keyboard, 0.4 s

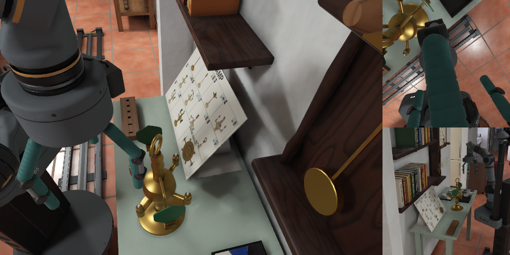R -135 365 214, -1 100 0, 29 0 -96, 128. Base. Camera 726, 4 75 66, 100 -5 0

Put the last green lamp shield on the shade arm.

esc
